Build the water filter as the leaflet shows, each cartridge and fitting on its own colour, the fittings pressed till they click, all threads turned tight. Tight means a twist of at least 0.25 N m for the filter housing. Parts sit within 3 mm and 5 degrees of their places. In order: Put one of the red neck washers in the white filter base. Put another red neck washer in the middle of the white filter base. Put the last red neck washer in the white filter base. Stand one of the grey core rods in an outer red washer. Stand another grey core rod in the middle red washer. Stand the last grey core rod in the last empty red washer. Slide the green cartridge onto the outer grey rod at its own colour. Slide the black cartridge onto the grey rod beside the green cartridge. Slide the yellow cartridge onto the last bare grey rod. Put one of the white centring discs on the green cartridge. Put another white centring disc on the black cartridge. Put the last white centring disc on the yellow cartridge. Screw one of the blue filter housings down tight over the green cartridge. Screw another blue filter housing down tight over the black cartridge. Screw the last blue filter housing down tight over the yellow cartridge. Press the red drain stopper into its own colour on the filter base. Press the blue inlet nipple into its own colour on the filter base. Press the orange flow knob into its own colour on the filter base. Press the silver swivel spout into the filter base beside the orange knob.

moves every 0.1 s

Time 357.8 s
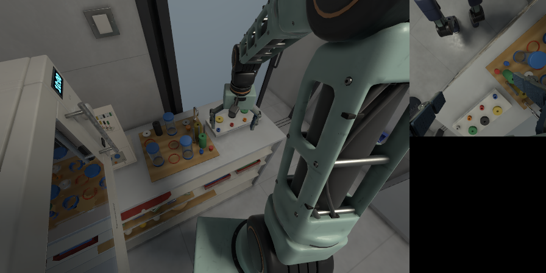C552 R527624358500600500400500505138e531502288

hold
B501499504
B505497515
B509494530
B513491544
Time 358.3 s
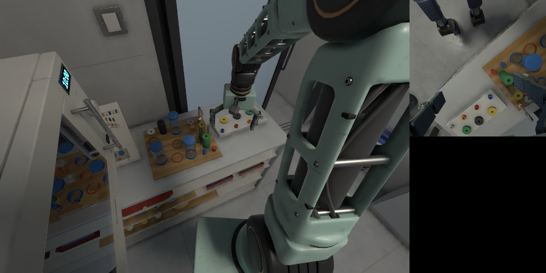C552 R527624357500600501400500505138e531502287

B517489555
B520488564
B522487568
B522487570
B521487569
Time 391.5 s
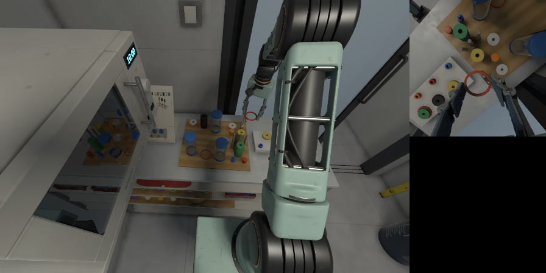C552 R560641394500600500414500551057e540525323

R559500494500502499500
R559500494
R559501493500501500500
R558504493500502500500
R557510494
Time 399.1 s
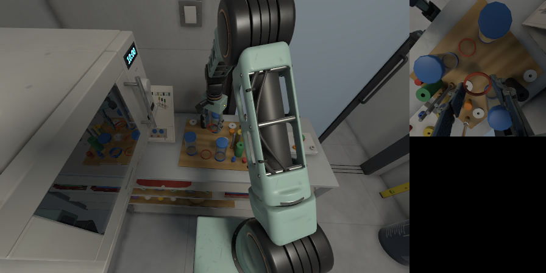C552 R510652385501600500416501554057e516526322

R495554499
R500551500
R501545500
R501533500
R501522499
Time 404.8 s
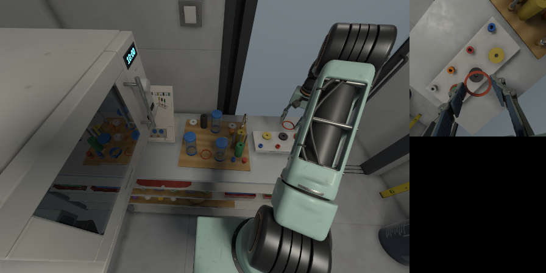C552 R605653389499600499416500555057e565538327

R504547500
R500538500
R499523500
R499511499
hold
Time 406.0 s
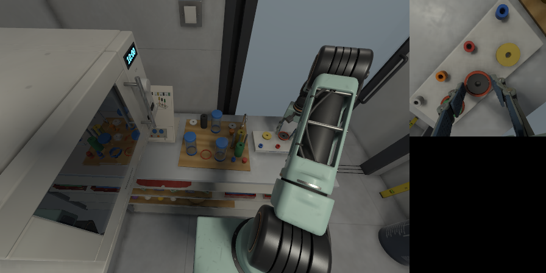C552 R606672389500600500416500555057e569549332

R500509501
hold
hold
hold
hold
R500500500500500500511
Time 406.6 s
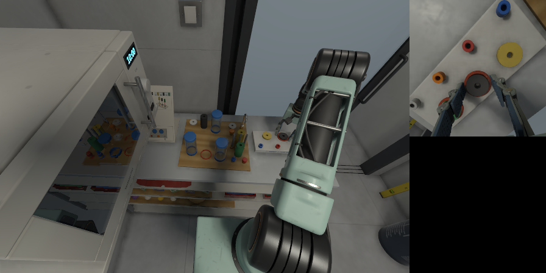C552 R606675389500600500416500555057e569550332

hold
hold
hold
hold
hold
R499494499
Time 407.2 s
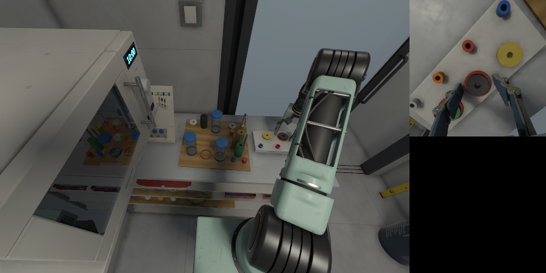C552 R606675389500600500416500555068e569550332

R498483499
R492471498500497500500
R483463497500494500500
R470463494500490500500
R459469491499487500500
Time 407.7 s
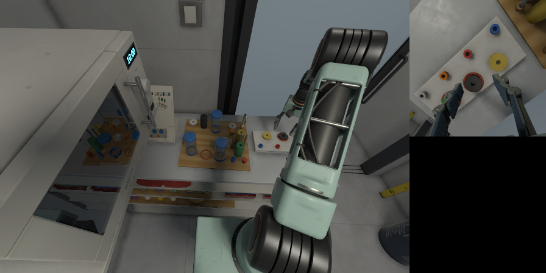C552 R601661388500600501413500549068e563537327

R451475489499484500500
R447480488499482500500
R447484488499482501500
R446485488499483501500
R445485488500483501500
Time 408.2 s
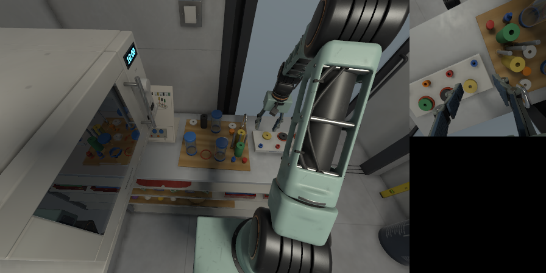C552 R570649380501600500401501516068e549522318

R445484488500482501500
R446484488499482500500
R447485488499482500500
R445485487499482501500
R446485487499483501500
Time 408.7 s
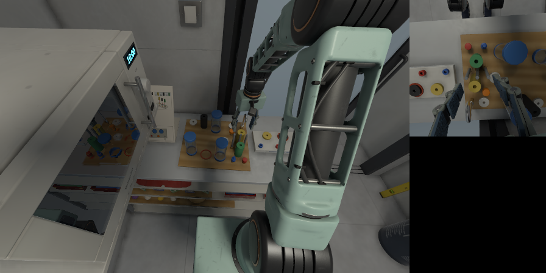C552 R540640374501600501402501481068e538513308

R447485488500483501500
R446485488500482501500
R445490487499482500500
R446500488499483500500
R456518490500486501500
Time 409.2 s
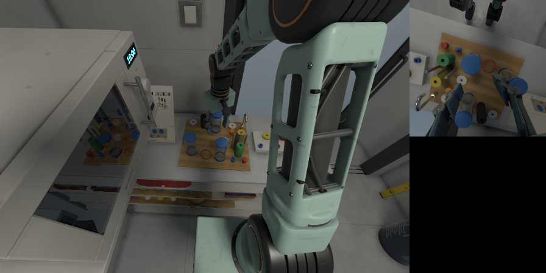C552 R510634367501600500413501450068e529509303

R469538493500490501500
R483552496500494501500
R494557498
R500556499500500500500
R501553500
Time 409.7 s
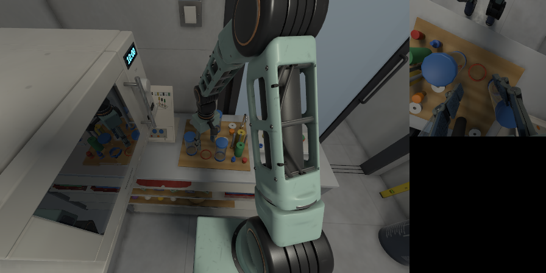C552 R501658365500600500419500441068e522521318

R501545500
R501535499
R501522500
hold
R500501500
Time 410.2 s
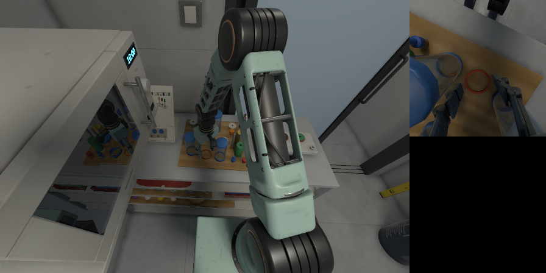C552 R501677365500600500419500442068e519531327

hold
hold
R500508500
R500514500
R500511500
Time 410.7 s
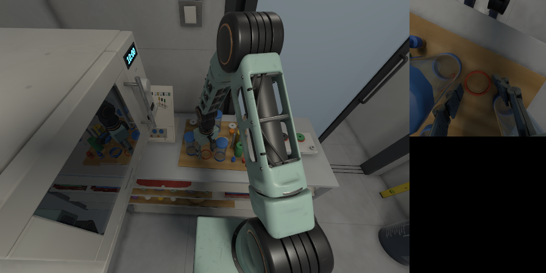C552 R501680365500600500419500442068e518534328

hold
hold
R500501500500500500490
R500501500500500500490
R500501500500500500490
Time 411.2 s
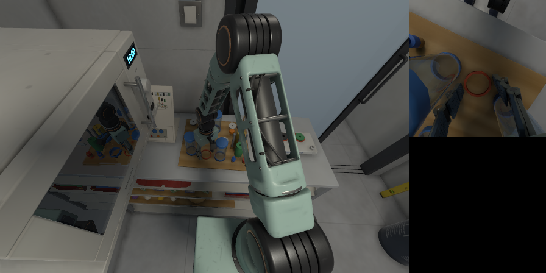C552 R501681365500600500419500442063e518534329

R500502500500500500491
hold
hold
R500500499500500500495
R500491500
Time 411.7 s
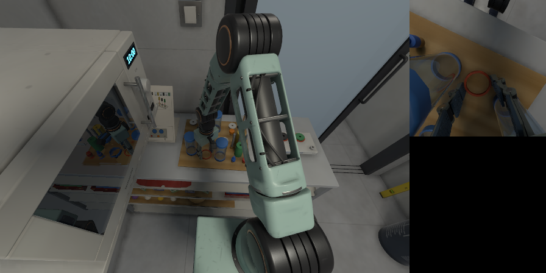C552 R501681365500600501419500442058e518534328

R500478500
R500463500
R500453500
R500447500499500500500
R500444501
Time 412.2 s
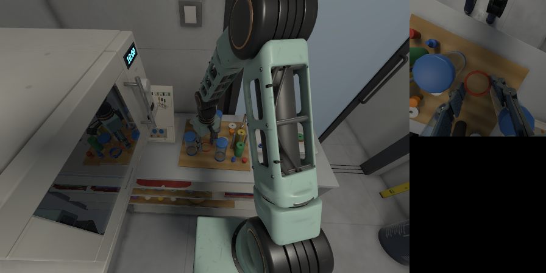C552 R501663365500600501419501442057e522520317

R503444502
R509446503
R523456508
R538469513
R548487516
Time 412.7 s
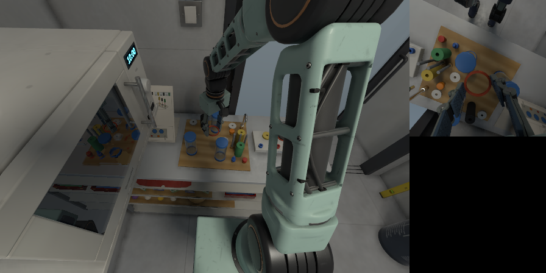C552 R511634368500600501419500442057e531509303

R553502517
R554511517e516507512
R554512517
R553513516
R554513516
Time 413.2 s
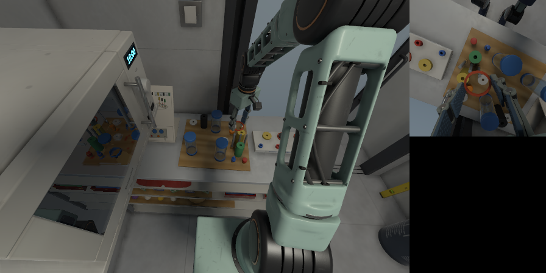C552 R540638377500600500419500442057e541514310

R554513516
R554513516
R553514516
R552516516
R547524515
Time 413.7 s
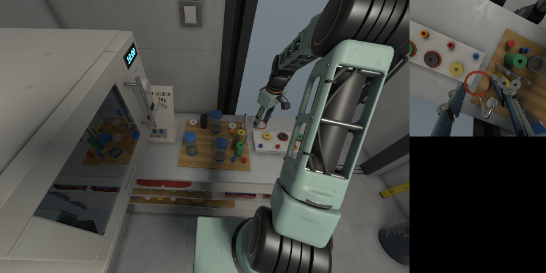C552 R570646386500600499419500442057e555524318

R540533512
R530542509
R518544506
R508538502
R502528500
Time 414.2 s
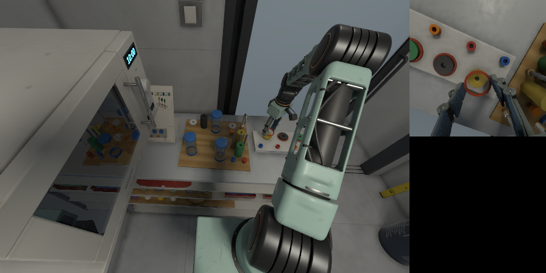C553 R584667390500600499419500442057e565540328

R500514500
R499505500
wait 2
R500500500
R500501500
R501505500
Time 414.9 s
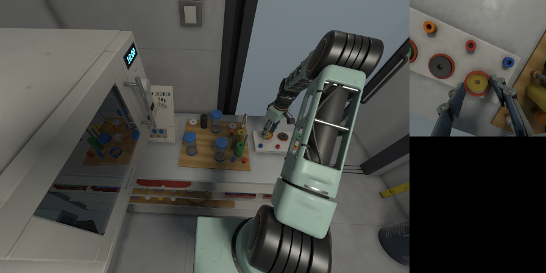C552 R584671390500600500419500442057e565542329

R500509500
R500510499
R500509499
R500506500
hold
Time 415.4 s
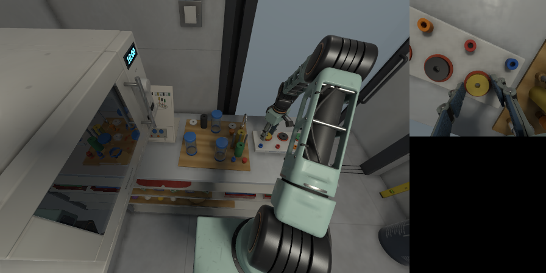C552 R584675390500600500419501442057e566544331

hold
R500501500500500500511
hold
hold
hold
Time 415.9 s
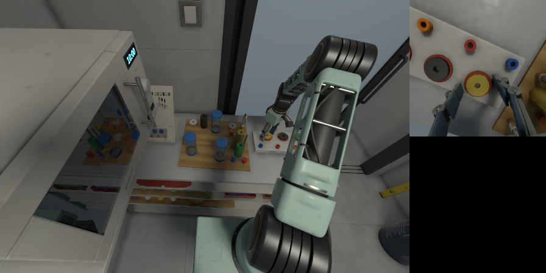C552 R584675390500600500419501442069e566544331

R499494500
R498482500500499500500
R493469498500497500500
R486459496500495500500
R476455493500493501500
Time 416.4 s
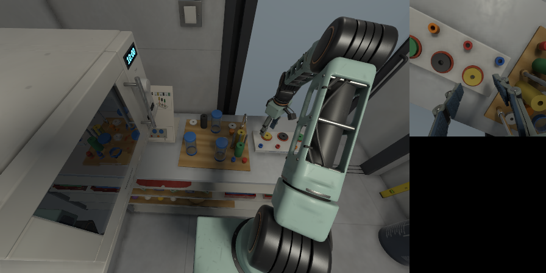C552 R580660389501600501422501437069e563535326

R465458490499490501500
R456463487499486500500
R451470486500485500500
R448474485499484501500
R449477484499484500500
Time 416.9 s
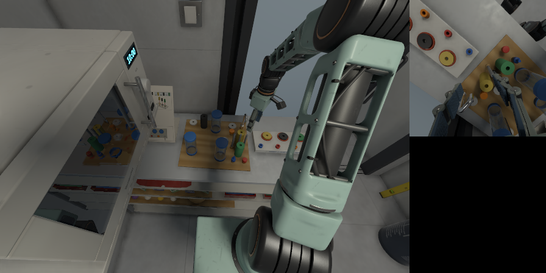C552 R554642381500600501442501418069e552519314

R450486485499484500500
R454503486499486501500
R466517490499489501500
R482525495
R494521498500498501500
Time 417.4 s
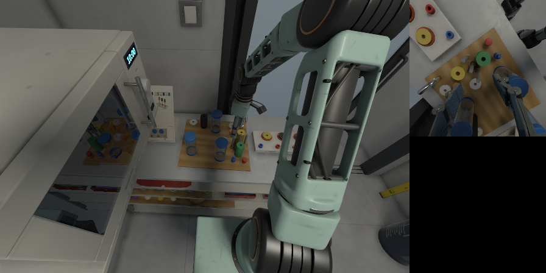C552 R536648375500600500459500409069e544517313

hold
R501501500500500500500
hold
R500500500
R500505500500500500461
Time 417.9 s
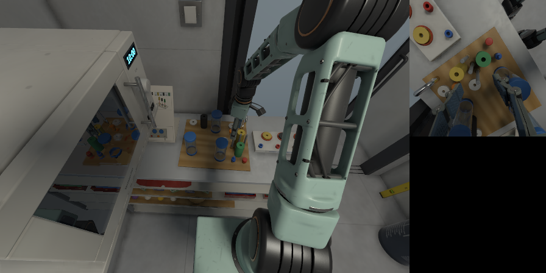C552 R536649375500600500459500409068e544518314

R499514500
R499520500
R500519500
R500513500
hold
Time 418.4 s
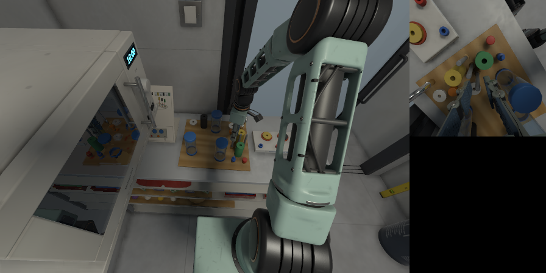C552 R536658375500600500459500409030e545522319

R500501500
hold
hold
R500500500500500500471
hold
hold
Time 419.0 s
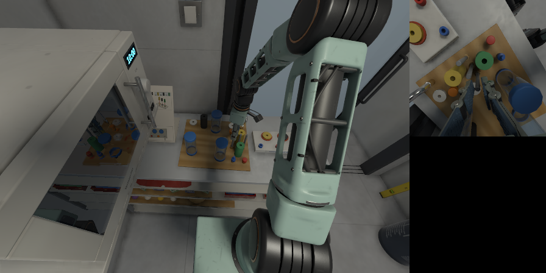C552 R536658375500600500459500409013e545522319

hold
hold
hold
hold
hold
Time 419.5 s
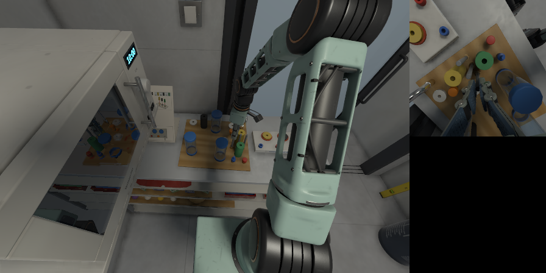C552 R536658375500600500459500409008e545522319

R500494500
R500483500
R500470500
R500459501
R500451501
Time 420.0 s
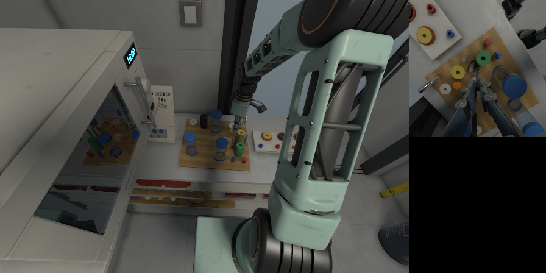C552 R536643375500600500459500409008e544516312

R500446501
R501443501
R505444501
R516453503
R533465505
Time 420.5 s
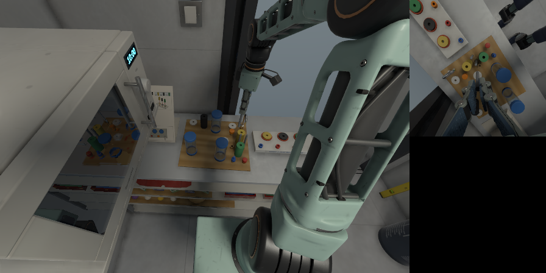C552 R541614376501600500459501409008e544507298

R547483507
R552502508
R555514508500500500500
R554518507
R553519507
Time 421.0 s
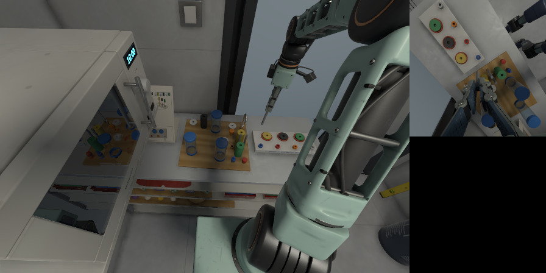C552 R567616380499600499459499409008e553511302

R553519507
R553519507
R553519507
R552519507
R553519507
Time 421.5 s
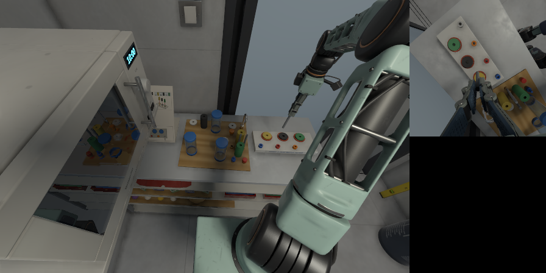C552 R599628384499600499459499409008e568522310

R552519507
R552521507
R548525506
R541528505
R530529504
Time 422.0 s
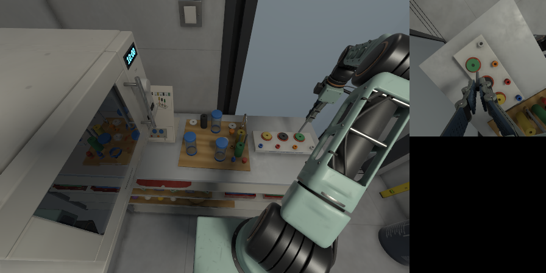C552 R625641387499600499459499409008e582539317

R517527503501500499500
R507519501
R502508500
hold
hold
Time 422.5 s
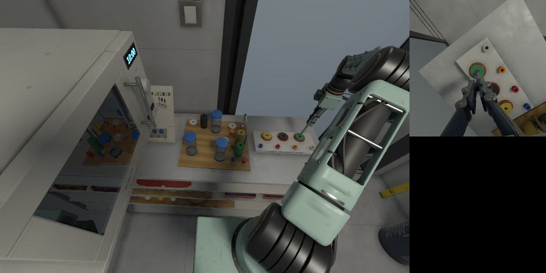C552 R628647388500600500459500409008e586545319

hold
hold
hold
R499500501
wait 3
R502500499
R503501498
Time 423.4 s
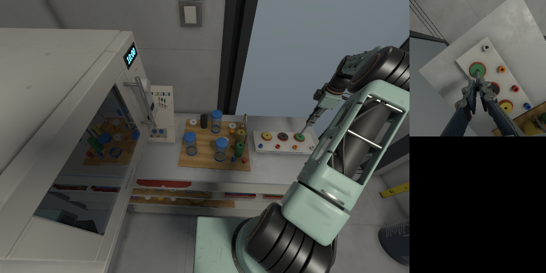C552 R628647388500600500459500409008e585545319

hold
R501501500
R500504500
R500508500
R500510500
